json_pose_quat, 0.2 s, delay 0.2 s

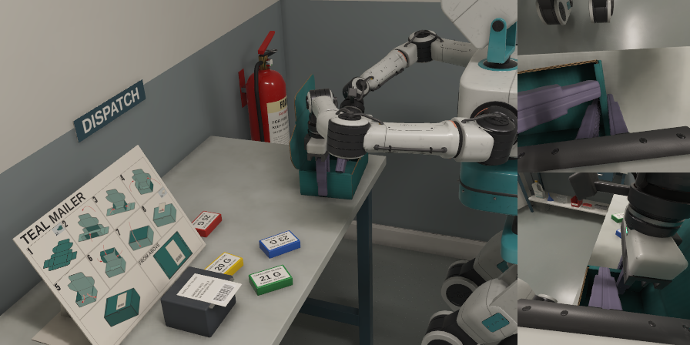R 441 119 880, -9 82 -56, 99 11 0, 0. L 483 138 823, 0 0 -100, -11 99 0, 15. Base. Camera -100 1562 1698, 43 -78 -47, -89 -44 -9
{"right": {"position": [0.441, 0.119, 0.880], "rotation": [0.348, -0.590, -0.659, -0.311], "gripper": 0.000}, "left": {"position": [0.483, 0.138, 0.823], "rotation": [0.002, -0.057, 0.998, -0.001], "gripper": 0.015}, "base": [0.000, 0.000, 0.000]}

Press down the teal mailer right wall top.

{"right": {"position": [0.450, 0.054, 0.919], "rotation": [0.253, -0.500, -0.782, -0.272]}, "left": {"position": [0.483, 0.136, 0.835], "rotation": [0.002, -0.057, 0.998, 0.000], "gripper": 0.026}}
